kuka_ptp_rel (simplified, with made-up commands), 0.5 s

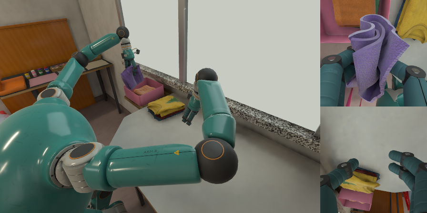R joints 120 81 -68 98 -69 82 37, 563 -203 135, 10 32 -94, -98 -15 -15, 49, tips 0 -34 145, 12 32 147, -12 33 147. L joints 131 79 -67 82 -69 107 -51, 560 278 219, 0 -16 -99, 0 -99 16, 7, tips 0 12 144, 12 -12 146, -12 -12 146. Torso joints 274. Base. Camera 105 -582 598, 49 66 -56, 77 -64 -8

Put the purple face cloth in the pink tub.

R: GRIP(49.4)
L: PTP_REL {A1 2.57, A2 -8.88, A3 -3.39, A4 -14.95, A5 -3.98, A6 0.70, A7 -6.90}
L: GRIP(0.0)
